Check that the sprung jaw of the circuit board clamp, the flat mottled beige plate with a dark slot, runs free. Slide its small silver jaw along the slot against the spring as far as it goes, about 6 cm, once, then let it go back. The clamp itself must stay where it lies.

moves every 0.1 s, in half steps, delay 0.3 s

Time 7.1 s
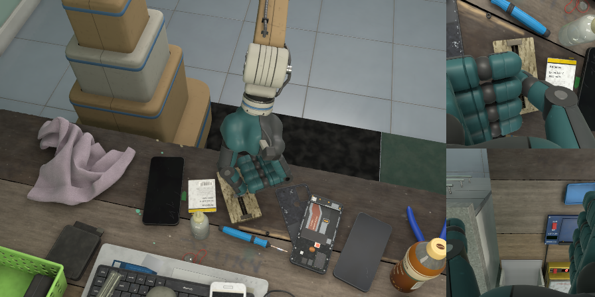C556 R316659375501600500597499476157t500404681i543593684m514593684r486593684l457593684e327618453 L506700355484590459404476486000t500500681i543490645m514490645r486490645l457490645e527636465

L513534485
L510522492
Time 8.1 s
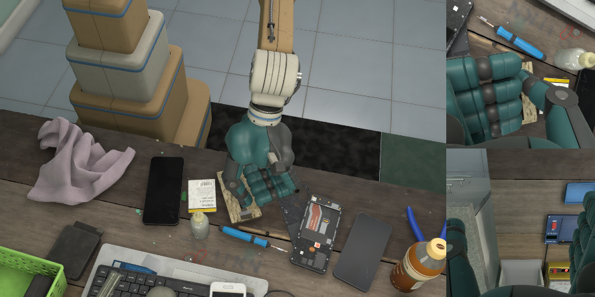C556 R316659375501600501597499476157t500404681i543593684m514593684r486593684l457593684e326619454 L508688349485591462404478484000t500502682i543490645m514490645r486490645l457490645e529630458

L490456561
L495478538
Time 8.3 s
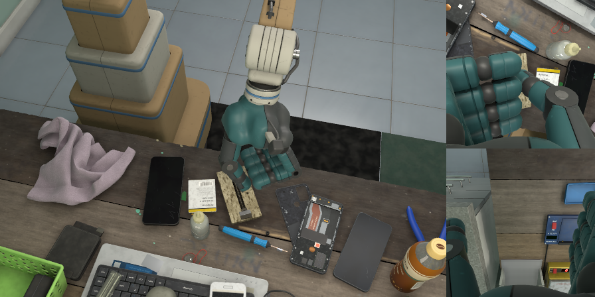C556 R316659375501600501597499476157t500404681i543593684m514593684r486593684l457593684e326619454 L506680355486591462404478484000t500500681i543491645m514491645r486490645l457491645e535626464

hold
hold
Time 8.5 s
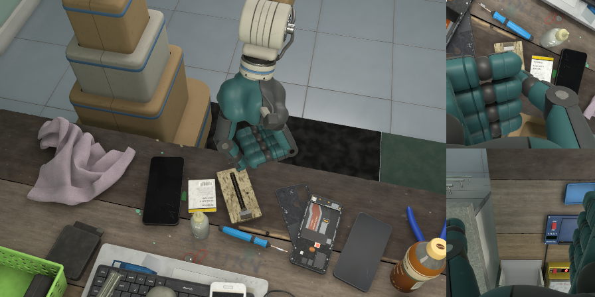C556 R316659375501600501597499476157t500404681i543593684m514593684r486593684l457593684e326619454 L504674363486591461404478484000t500500680i543490645m514490645r486490645l457490645e540622468

hold
hold
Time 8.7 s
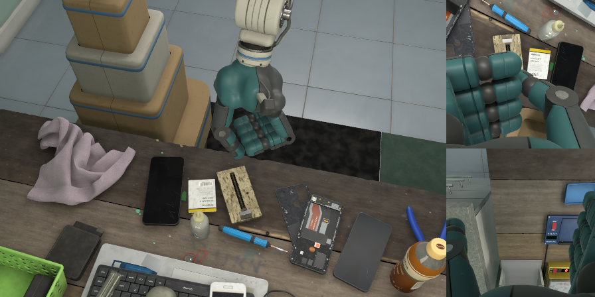C556 R316659375501600501597499476157t500404681i543593684m514593684r486593684l457593684e327619454 L504673363485591462404478484000t500500680i543491645m514490645r486490645l457490645e542621469

hold
L506502505
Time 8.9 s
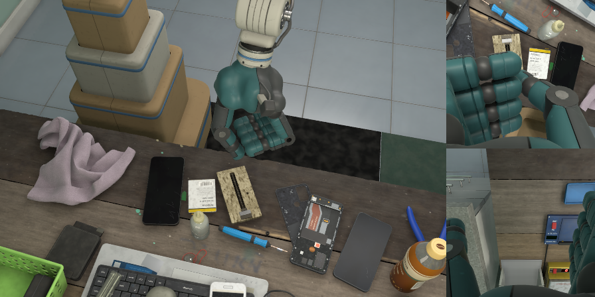C556 R316659375501600501597499476157t500404681i543593684m514593684r486593684l457593684e327619454 L504674363485591462404478484000t500500680i543490645m514490645r486490645l457490645e542621469

hold
L507502504
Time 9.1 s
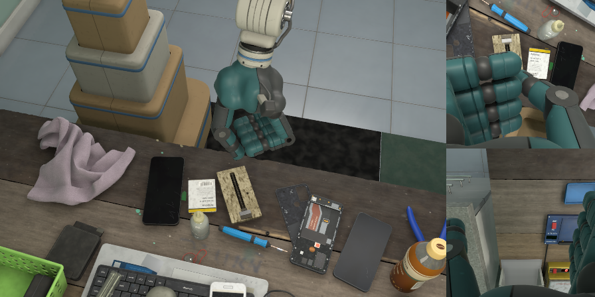C556 R316659375501600501597499476157t500404681i543593684m514593684r486593684l457593684e327619454 L504673363485591462404478484000t500500680i543490645m514490645r486490645l457491645e542621469

hold
hold
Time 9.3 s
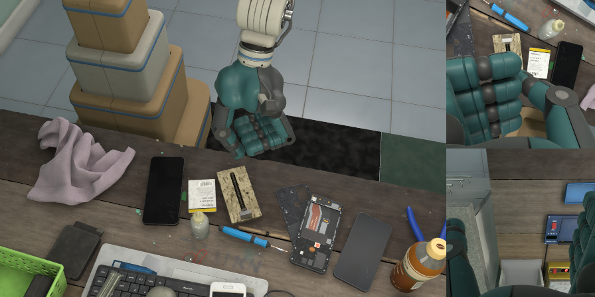C556 R316659375501600501597499476157t500404681i543593684m514593684r486593684l457593684e327619454 L504673364485591462404478484000t500500680i543490645m514490645r486491645l457491645e542621469

L503504503
Lt500505503i500498505m500498505r500498505l500498505
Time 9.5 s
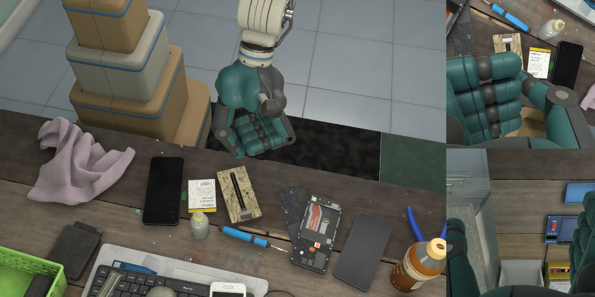C556 R316659375501600501597499476157t500404681i543593684m514593684r486593684l457593684e327619454 L504673364485591462404478484000t500500680i543491645m514491645r486490645l457491645e542620469

Lt500528509i500483524m500483524r500483524l500483524
Lt500562510i500451539m500451539r500451539l500451539
Lt500578503i500431534m500431534r500431534l500431534
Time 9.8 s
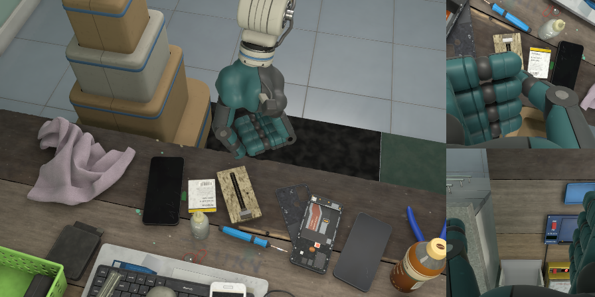C556 R316659375501600501597499476157t500404681i543593684m514593684r486593684l457593684e327619454 L504674364485591462404478484000t500500680i543490645m514490645r486490645l457490645e542621469

Lt500570496i500438517m500438517r500438517l500438517
Lt500552490
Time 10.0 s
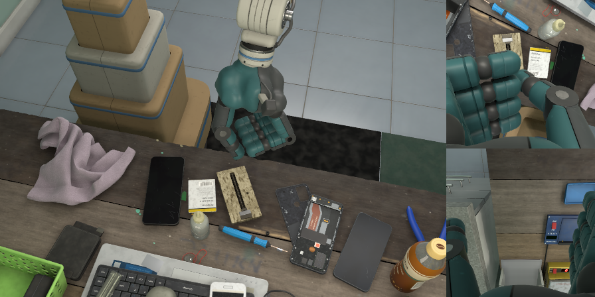C556 R316659375501600501597499476157t500404681i543593684m514593684r486593684l457593684e327619454 L504674364485591462404478484018t500519688i543475668m514475668r486475668l457475668e542621469

Lt500534489i500484498m500484498r500484498l500484498
Li500490498m500490498r500490498l500490498
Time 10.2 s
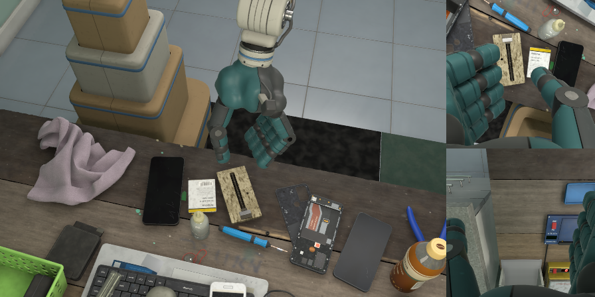C556 R316659375501600501597499476157t500404681i543593684m514593684r486593684l457593684e327619454 L504674364485591462404478484108t500562691i543429687m514429687r486429687l457429687e542621469

Lt500511495i500492498m500492498r500492498l500492498
Lt500506498i500494499m500494499r500494499l500494499
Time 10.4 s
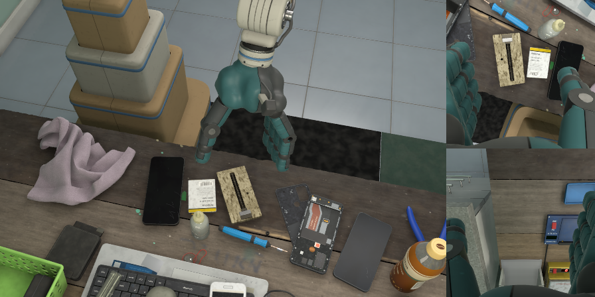C556 R316659375501600501597499476157t500404681i543593684m514593684r486593684l457593684e327619454 L504673364485591462404477484139t500581686i543416685m514416685r486416685l457416685e542621469

hold
hold
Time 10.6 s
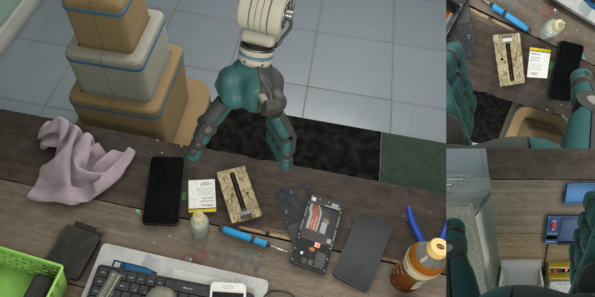C556 R316659375501600501597499476157t500404681i543593684m514593684r486593684l457593684e327619454 L504673364485591462404478484155t500592682i543411684m514411684r486411684l457411684e542621469

hold
hold
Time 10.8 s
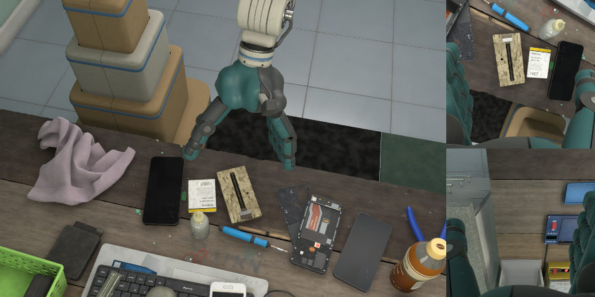C556 R316659375501600501597499476157t500404681i543593684m514593684r486593684l457593684e327619454 L504674364485591462404478484156t500596680i543407684m514407684r486407684l457407684e542621469

hold
hold
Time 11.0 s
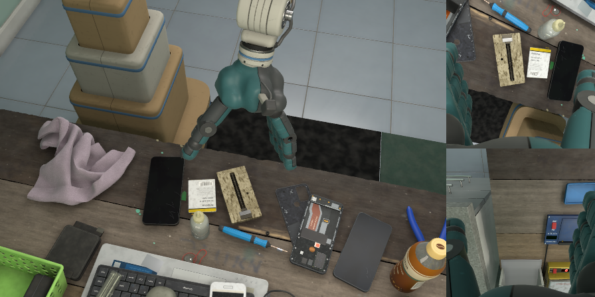C556 R316659375501600501597499476157t500404681i543593684m514593684r486593684l457593684e327619454 L504674364485591462404478484156t500597680i543407684m514407684r486407684l457407684e542621469

hold
hold
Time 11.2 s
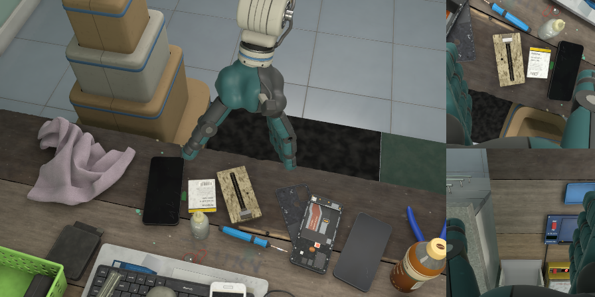C556 R316659375501600501597499476157t500404681i543593684m514593684r486593684l457593684e327619454 L504674364485591462404478484156t500597680i543407684m514407684r486407684l457407684e542621469

hold
hold
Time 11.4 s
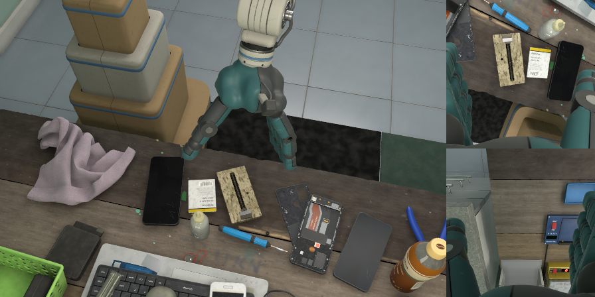C556 R316659375501600501597499476157t500404681i543593684m514593684r486593684l457593684e327619454 L504674364485591462404478484156t500597680i543407684m514407684r486407684l457407684e542621469

hold
hold
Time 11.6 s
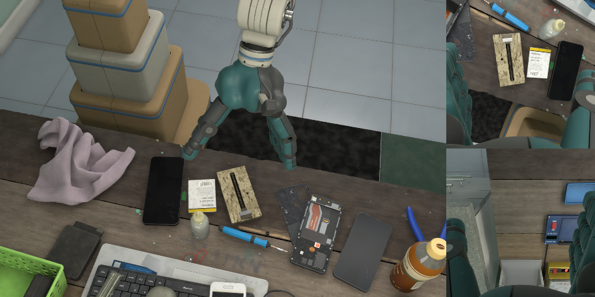C556 R316659375501600501597499476157t500404681i543593684m514593684r486593684l457593684e327619454 L504674364485591462404478484156t500597680i543407684m514407684r486407684l457407684e542621469

done
